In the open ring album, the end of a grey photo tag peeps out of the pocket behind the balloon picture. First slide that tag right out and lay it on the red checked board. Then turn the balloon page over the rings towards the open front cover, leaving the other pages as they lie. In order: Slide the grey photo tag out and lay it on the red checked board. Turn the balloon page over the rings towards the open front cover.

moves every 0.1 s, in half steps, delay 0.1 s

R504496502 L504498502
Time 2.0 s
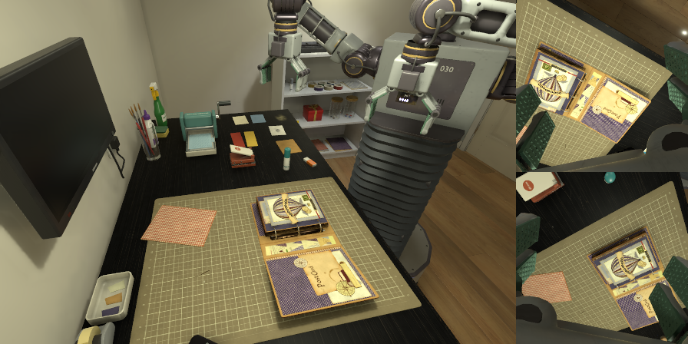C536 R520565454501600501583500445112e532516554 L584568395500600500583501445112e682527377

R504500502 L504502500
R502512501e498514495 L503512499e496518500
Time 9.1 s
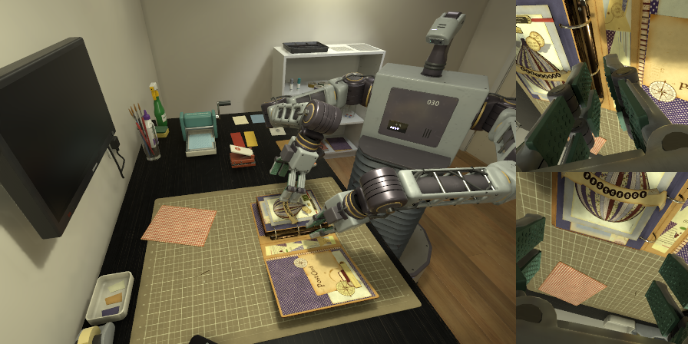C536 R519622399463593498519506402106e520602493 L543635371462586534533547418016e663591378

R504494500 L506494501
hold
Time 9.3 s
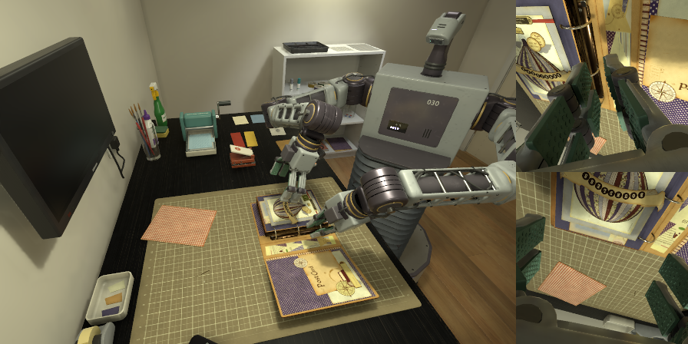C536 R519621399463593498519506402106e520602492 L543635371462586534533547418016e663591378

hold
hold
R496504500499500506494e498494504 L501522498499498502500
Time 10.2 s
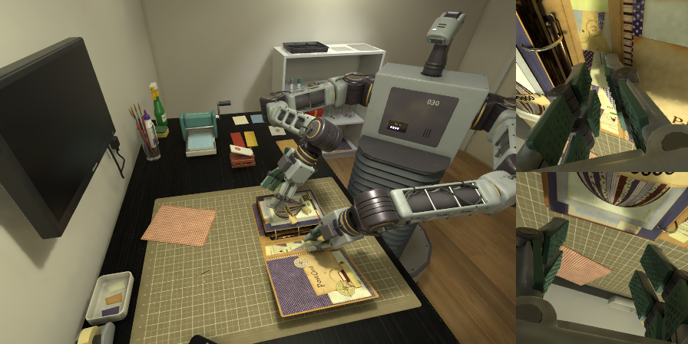C536 R511630398443582493520506402073e518599498 L542648370461586533533547418016e662597378

R478548499496498520500 L503510504
R491534500499498511500
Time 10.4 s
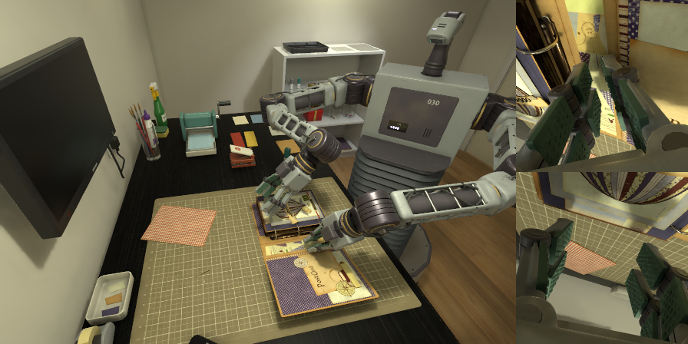C536 R507635398434575491520506402066e518601499 L542649369460586533533547418015e662597378

R499516502
R494502499
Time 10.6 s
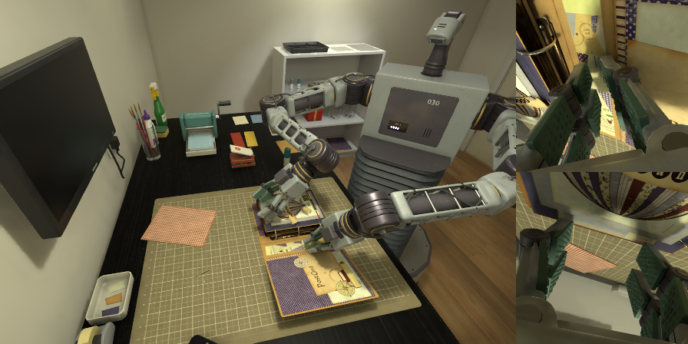C536 R506639398431571490521507402066e518603500 L543649369461586533533547418015e662597378

R485500499
R481500497
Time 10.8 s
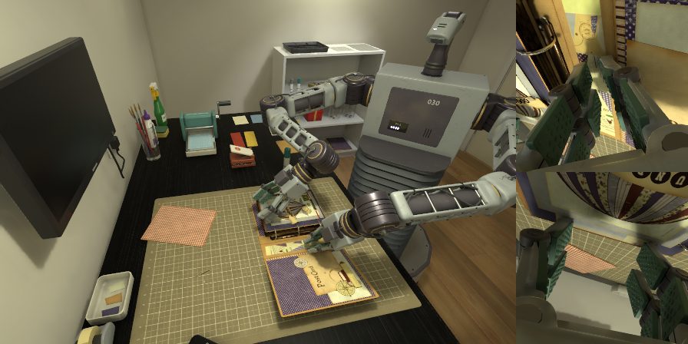C536 R505640397430571490521507402066e518603500 L543649369461586533533546418015e662597378

R481498497
R486494497
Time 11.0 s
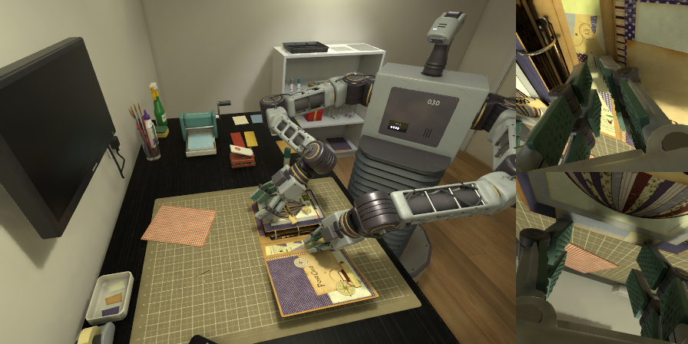C536 R503640397431571490521507402066e518603500 L543649369461586533533546418015e662597378

R492488498499500502520
R494490499
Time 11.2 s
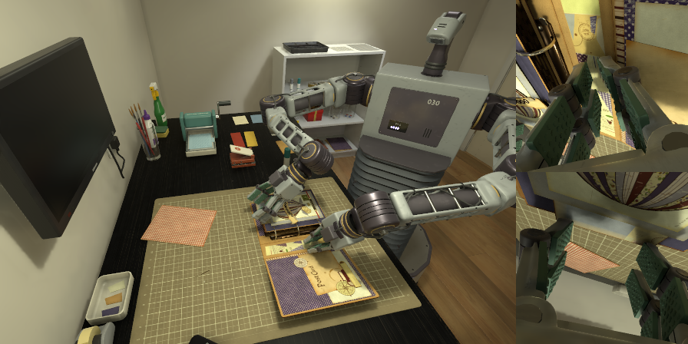C536 R501640397431571490521507402066e518603500 L543649369461586533533546418015e662597378

R494496499500500500540
R494502499
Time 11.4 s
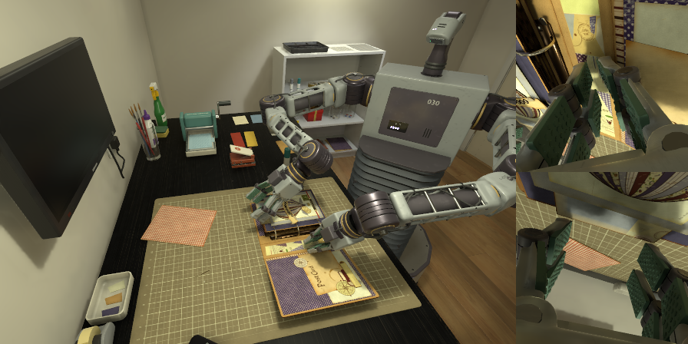C536 R501639396430571490521507402068e517603500 L543649369461586533533546418015e662597378

R496502500
R497500501
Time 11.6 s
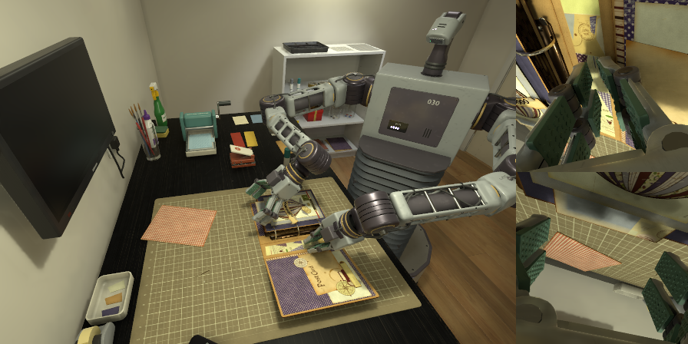C536 R499639396430571490521507402106e518603500 L543649369461586533533546418015e662597378

hold
hold
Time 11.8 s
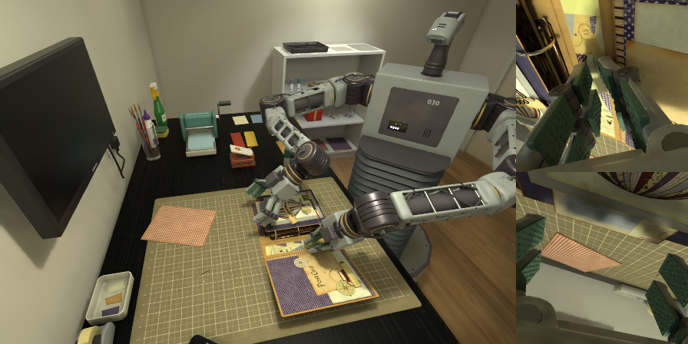C536 R499640396430571490521507402106e517603500 L543649369461586533533546418015e662597378

hold
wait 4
R499506502e500498500
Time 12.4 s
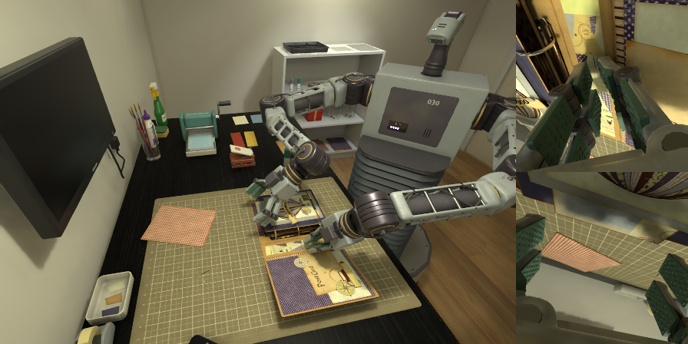C536 R499640396430571490521507402106e517603500 L543649369461586533533546418015e662597378

R498514504500500500486e500500500
R498510504
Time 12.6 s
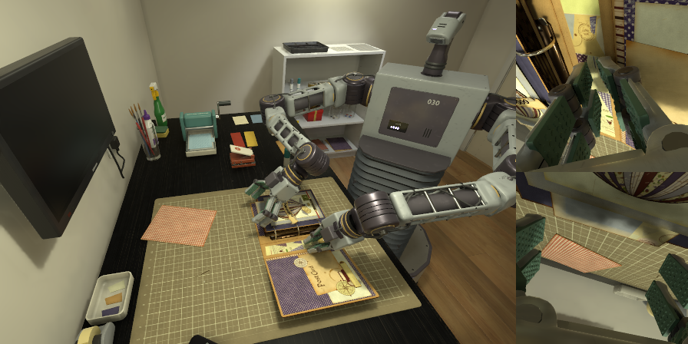C536 R498641396430571490521507402106e517603501 L543649369461586533533546418015e662597378

hold
hold
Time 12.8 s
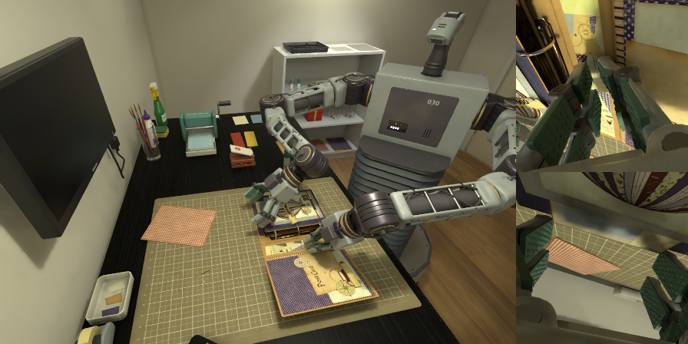C536 R498642397430571490521507402095e517603501 L543649369461586533533546418014e662597378

R500496500
R489496499500502500496
R475494496
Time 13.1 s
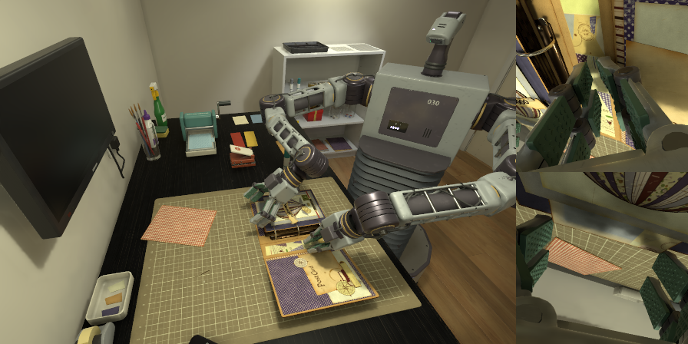C536 R498642397430571490521507402095e517603501 L543649369461586533533546418014e662597378

R451494490
R433496485
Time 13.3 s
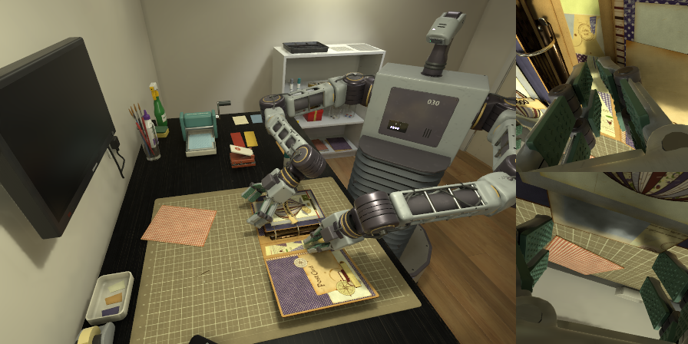C536 R495642396430571491520507402095e517603501 L543650369461586533533546418014e662597378

R424496485
R424496485499498502500
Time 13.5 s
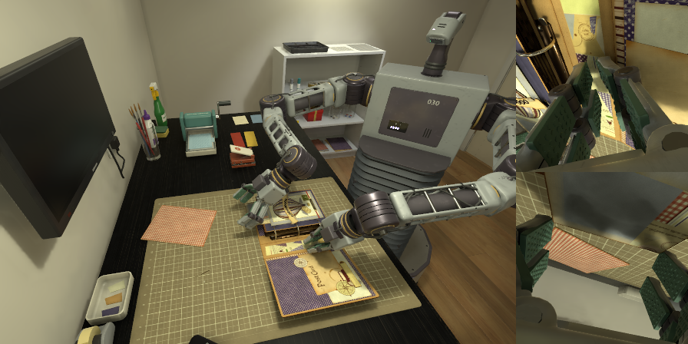C536 R490642395431571492520507402095e518603500 L543649369461586533533546418014e662597378

R424496485
R428494486e505490478
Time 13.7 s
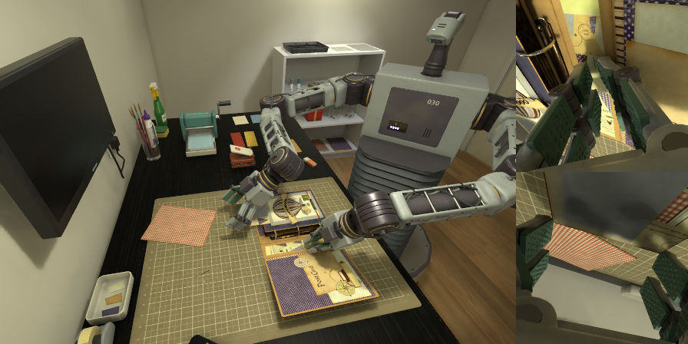C536 R479642393431571491520507402095e518603499 L543650369461586533533546418014e662597378

R447484490
R468476492
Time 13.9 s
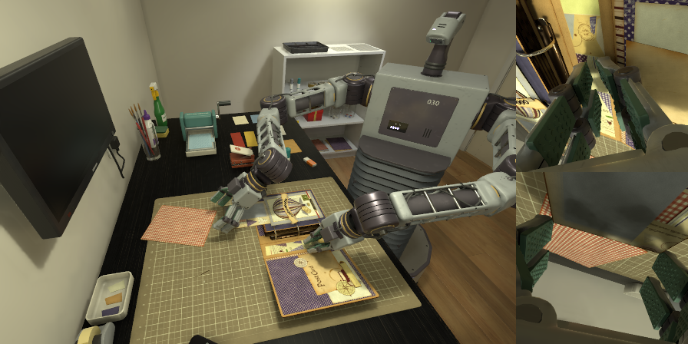C536 R470642391431571491520508402095e518601497 L543650369461586533533546418014e662597378

R488482498
R498490499
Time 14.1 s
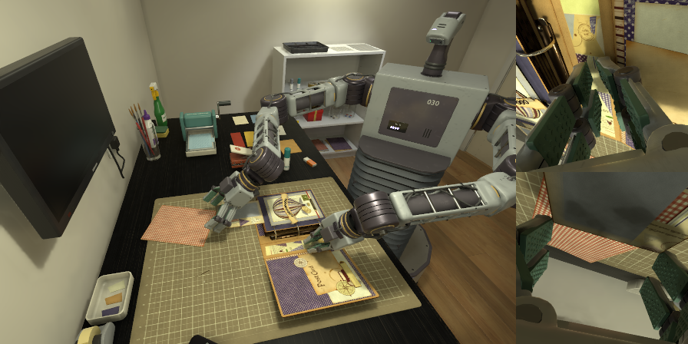C536 R466640390430571491520507402095e518600496 L543650369461586533533546418014e662597378

hold
R502496501
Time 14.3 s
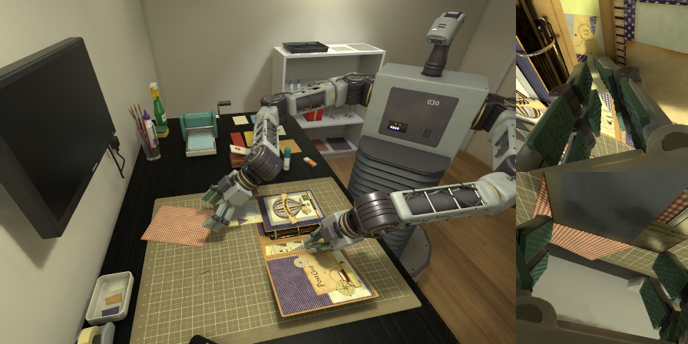C536 R466639390430571491520507402095e518600496 L543650369461586533533546418014e662597378

R499496502
R486494504497502501500
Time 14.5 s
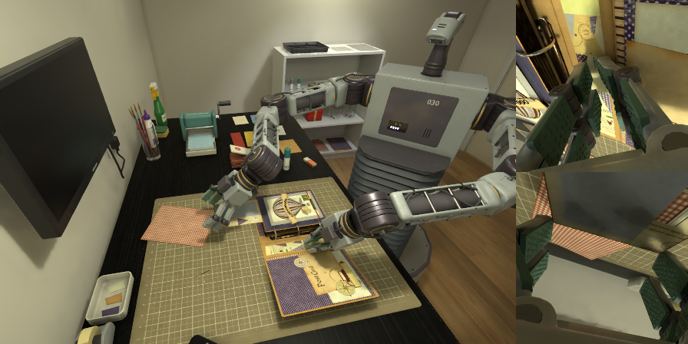C536 R466639390430571491520507402095e518600496 L543650369461586533533547418014e662597378

R468492505497504501500
R439492508497508501500
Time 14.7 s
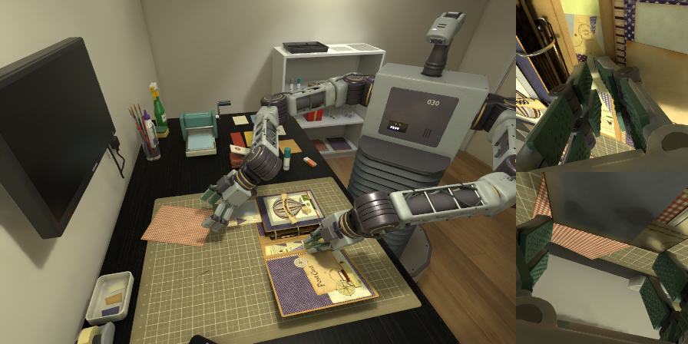C536 R464639390430571490520506402095e518600496 L543650369461586533533547418014e662597378

R417490510496510503500
R408496512494512503500
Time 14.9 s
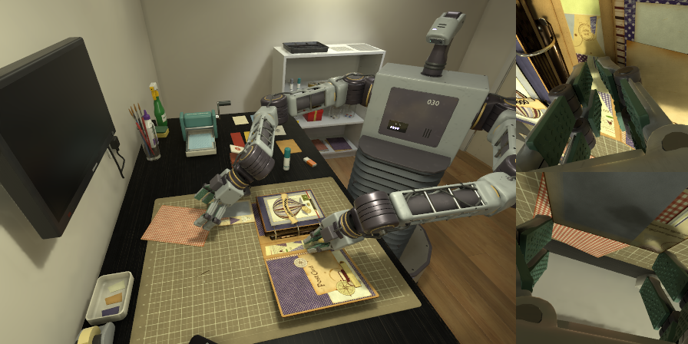C536 R458638391430571492517506402095e519600495 L543650369461586533533546418014e662597378

R405502513494512503500
R417510510495510504500
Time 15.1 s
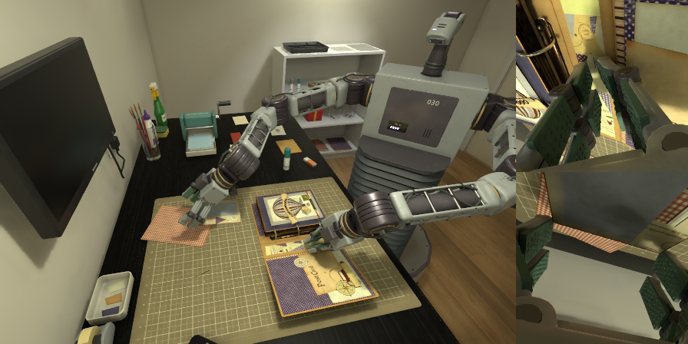C536 R447638392429570494512504401095e520600492 L543650369461586533533546418014e662597378

R432514509495508504500
R441518509495506504500
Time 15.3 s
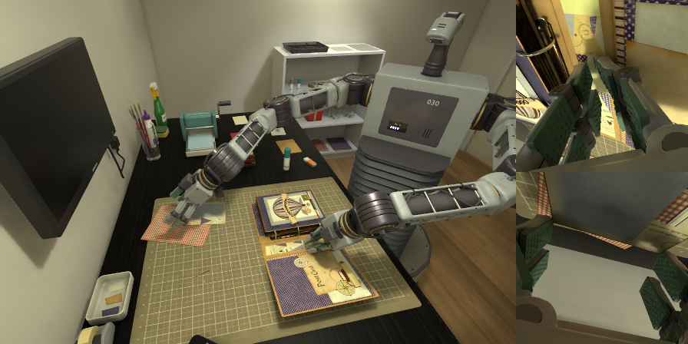C536 R437640393428570496508502400095e522600487 L543650369461586533533546418014e662597378

R452526509496506503500
R463534505497506501500
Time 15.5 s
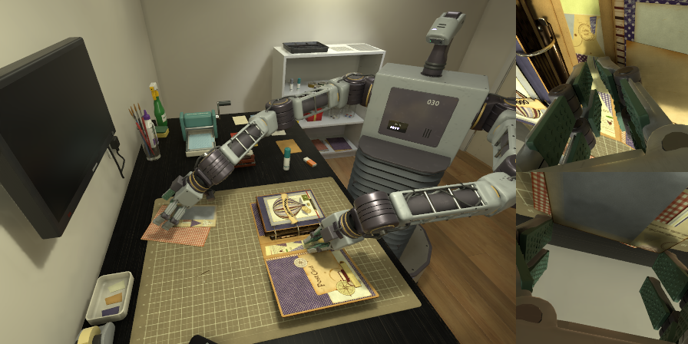C536 R430642394427569497505501400095e524600483 L543650369461586533533547418014e662597378

R480532503
R497522501499500502500
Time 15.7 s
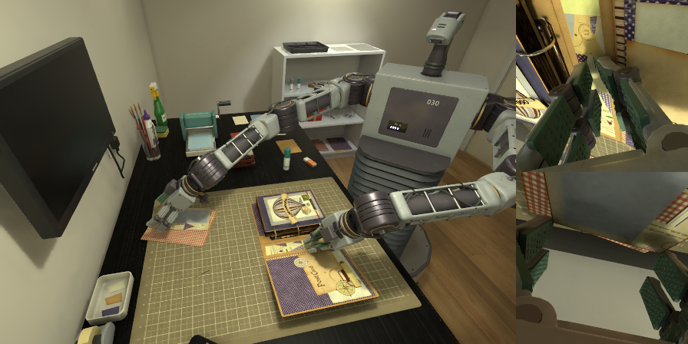C536 R425646395427569498503500400095e528600477 L542650369461586533533546418014e662597378

R505512503
hold
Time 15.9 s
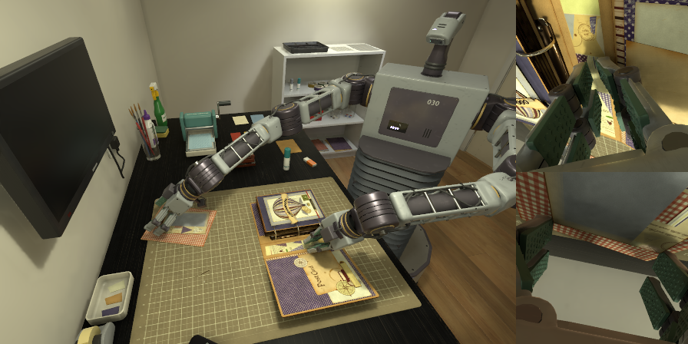C536 R424649395427568498502500400095e529601475 L542650369461586533533547418014e662597378

hold
R505498503500500500511
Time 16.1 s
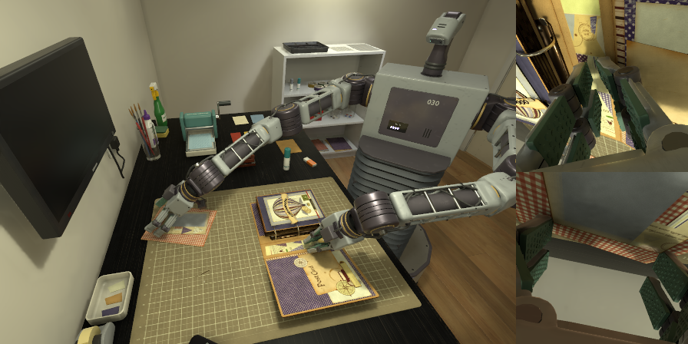C536 R424650395427568498503500400095e529602475 L542650369461586533533547418014e662597378

hold
hold
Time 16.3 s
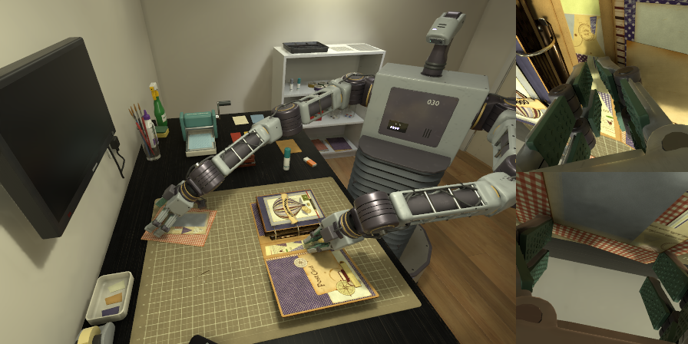C536 R424650395427568498503500400095e529601475 L542650369461586533533547418014e662597378

hold
hold
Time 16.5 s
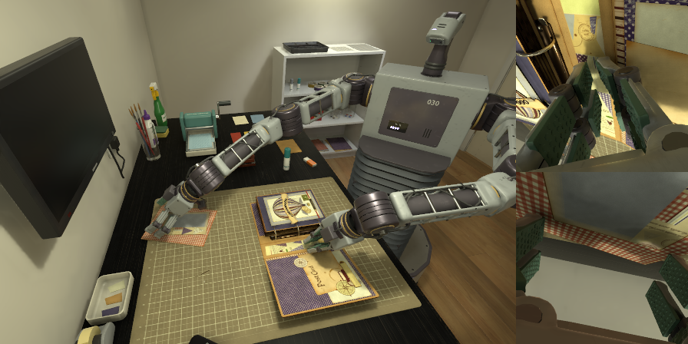C536 R424650395427568498503500400106e529602474 L542650369461586533533547418014e662597378

R513484505498500499500
R523470508499500497500
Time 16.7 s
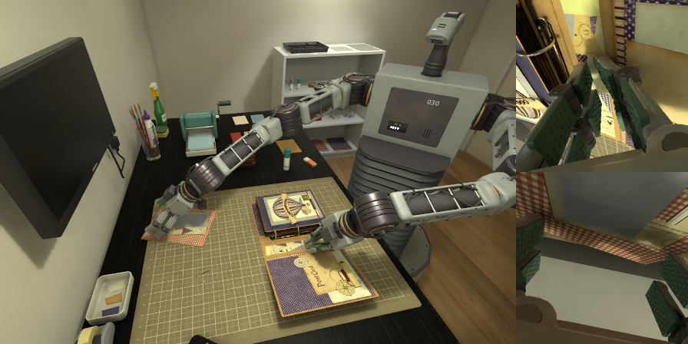C536 R424650395427568498503500400106e529602475 L542650369461586533533547418014e662597378

R533452511500498496500e476486537
R542436511499498493500e475476539
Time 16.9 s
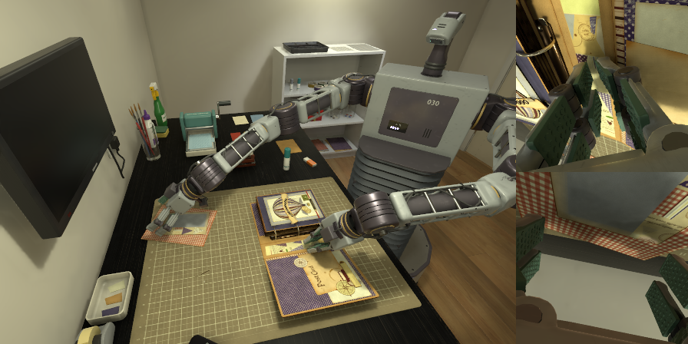C536 R426647395427569498503500400106e527601479 L542650369461586533533547418014e662597378

R551428511500498491497e480476537
R566434513500496487500e481482535
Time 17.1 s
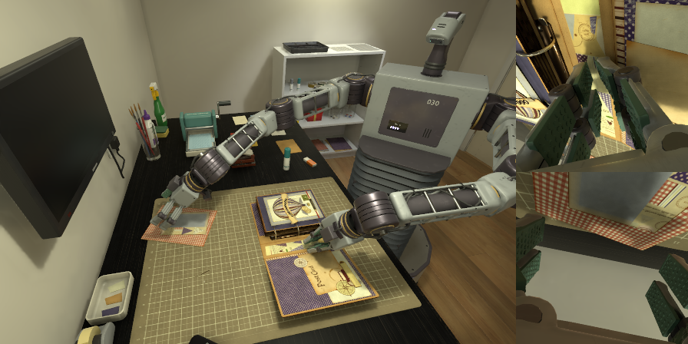C536 R430641396429570497504499400106e523599485 L542650369461586533533547418014e662597378

R580442516500496484493e481484540
R592460519500496479500
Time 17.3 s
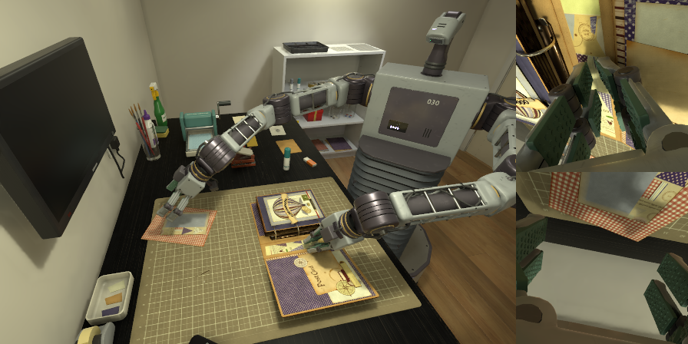C536 R437634397432573496505499400103e520597491 L542650369461586533533547418014e662597378

R602482521500494475495
R607492521501492473500
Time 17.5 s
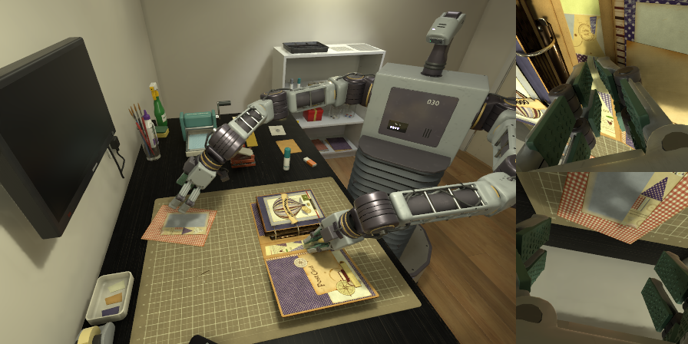C536 R446630399438578495507498400099e518596497 L542650369461586533533547418014e662598378

R607498521501494473495
R607498521501494473500
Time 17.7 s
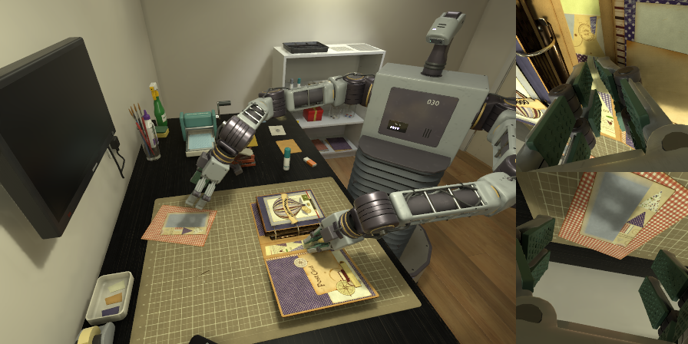C536 R458629401445583493510497400094e516597502 L542650369461586533533547418014e662598378

R607500521502494471495e496504520
R607498521502494471500e497502519
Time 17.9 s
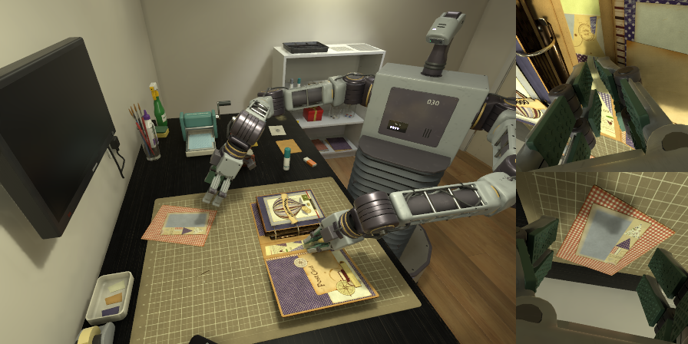C536 R470629404454588491511496401089e515598506 L542650369461586533533547418014e662598378

R607498521502494471494e498506517
R610500520499492472500e498510517
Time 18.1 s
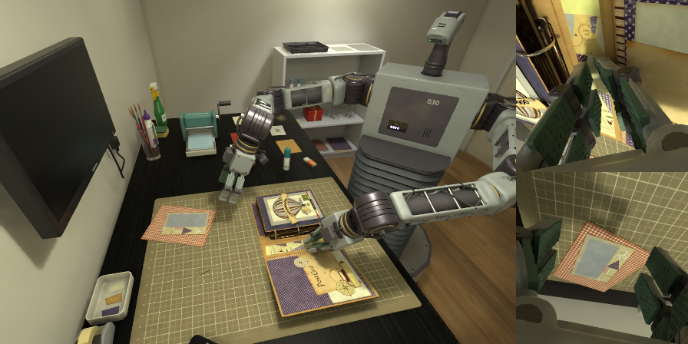C536 R481629406463592490513495401084e515598509 L542650369461586533533547418014e662597378

R608498519499492472495
R607498521502494471500
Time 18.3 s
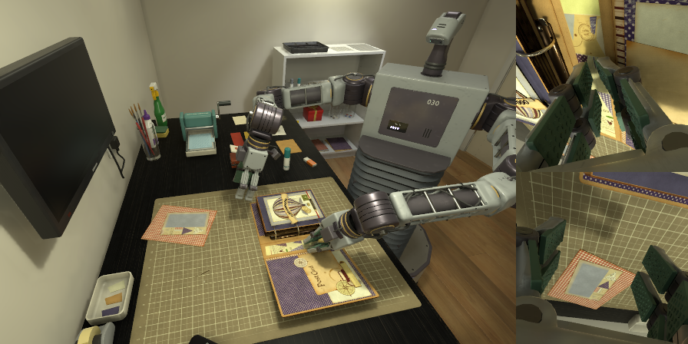C536 R493629408473596489516493401078e514599512 L542650369461586533533547418014e662598378

R608498519502494471495
R608498519501492473500
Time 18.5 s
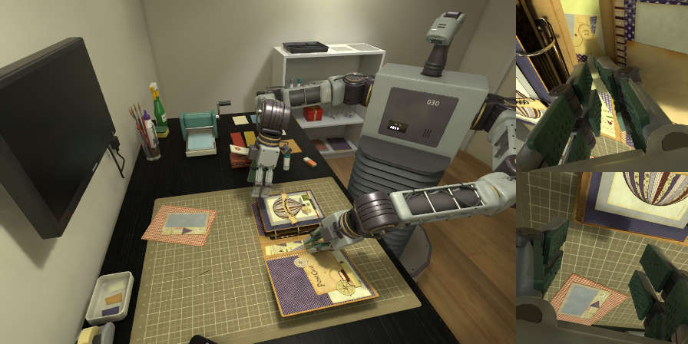C536 R504629410483598488517491402073e514600514 L542650369461586533533547418014e662598378

R607500521500492475500
R605504520500496479500
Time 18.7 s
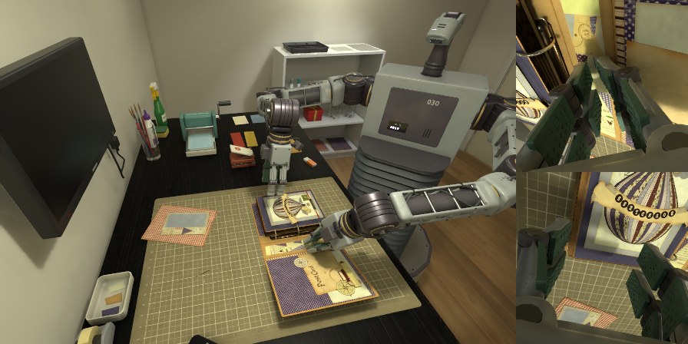C536 R513629412490599488518490402068e514601516 L542650369461586533533547418014e662598378

R599510519500498487500e502508501
R575512513
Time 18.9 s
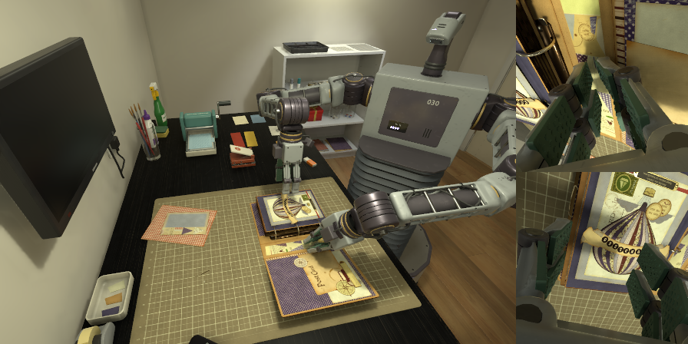C536 R527630415500599487520488403068e514603517 L542650369461586533533547418014e662598378

R548508508
R525504504
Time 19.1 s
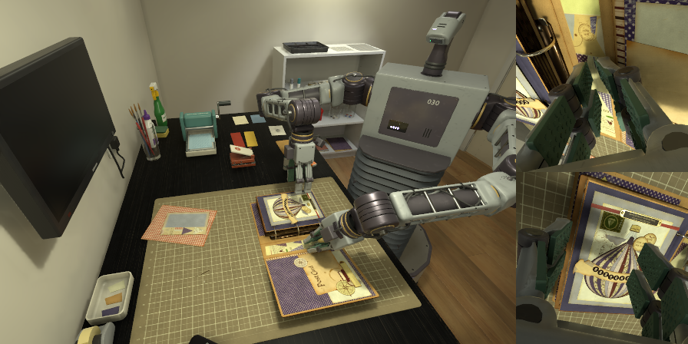C536 R536632416502599488520488403068e514603518 L542650369461586533533547418014e662597378

hold
hold
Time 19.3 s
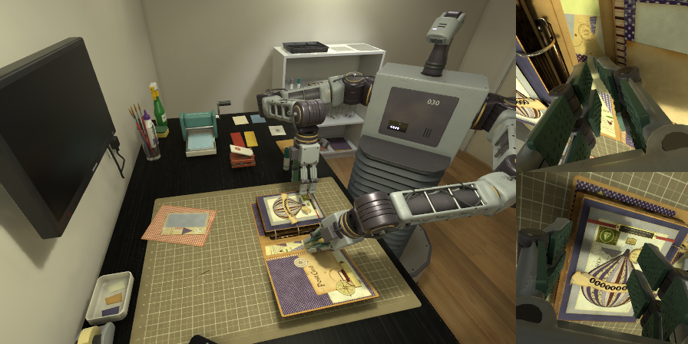C536 R538632417502599488520488403068e514604518 L542650369461586533533547418014e662597378

R503500499501498498500
R506524497
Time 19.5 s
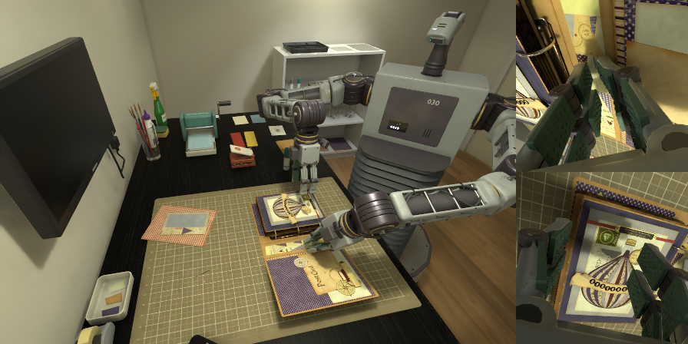C536 R538632417503599488520488403068e514604518 L542650369461586533533547418014e662597378

R508548493498498499500
R507542495
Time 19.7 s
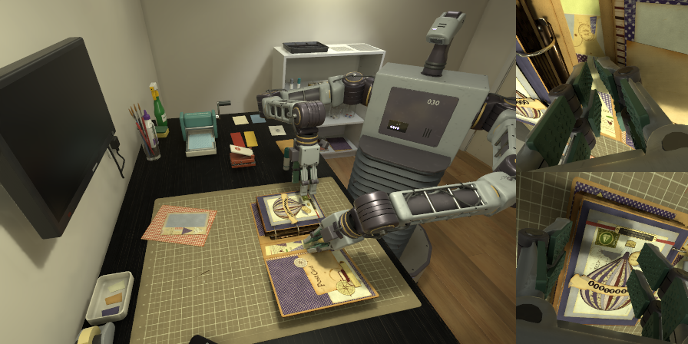C536 R539635417503599488521488403068e515604518 L542650369461586533533547418014e662597378

R503522499
R502506496
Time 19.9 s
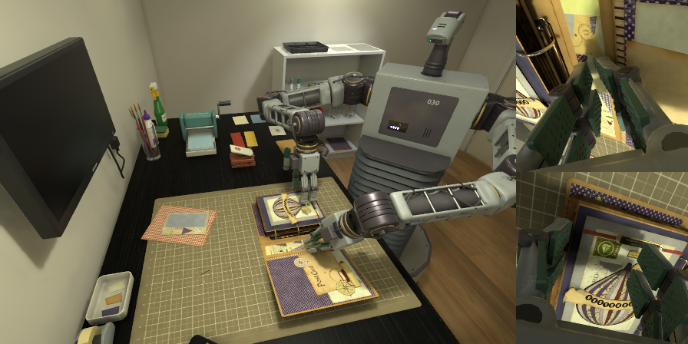C536 R539640416504599488521487403068e515606518 L542650369461586533533547418014e662597378

R504500493
R504498493500500500497
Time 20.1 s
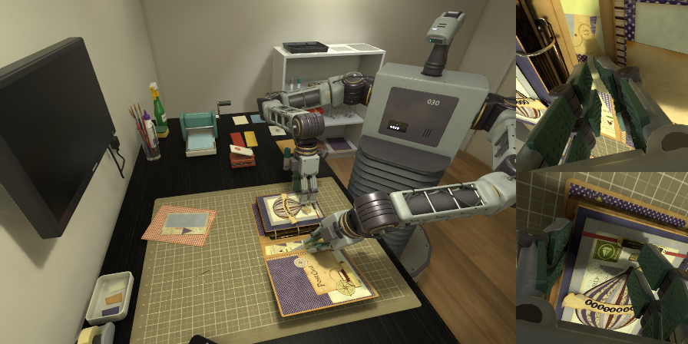C536 R539642416504599488521487403068e515607518 L542650369461586533533547418014e662597378

hold
R504494493
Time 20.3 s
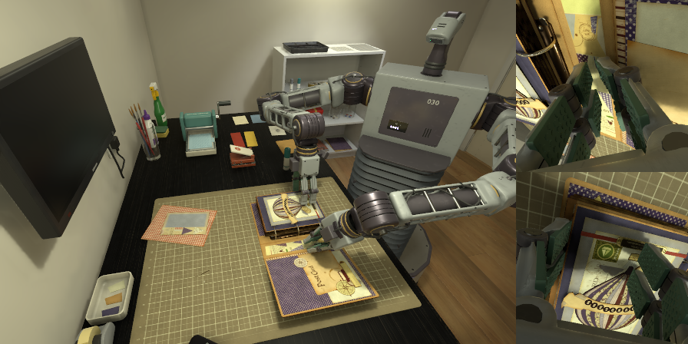C536 R539642416503599489521488403067e515607517 L542650369461586533533546418014e662597378

R505488491496498500500
R506472489488498498500 L502504505
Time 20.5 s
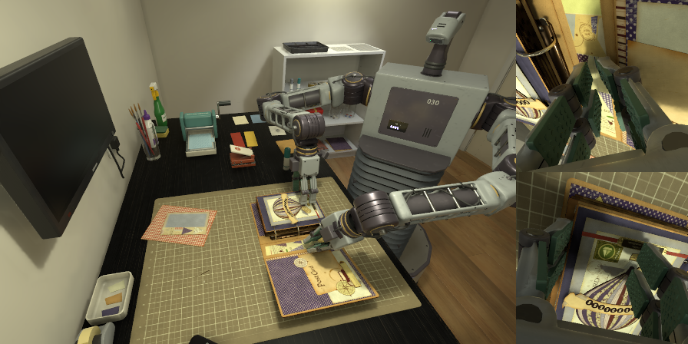C536 R539642416503599489521488403067e515607517 L542650369461586533533546418014e662597378

R506458489481498497500
R506446485476498494500
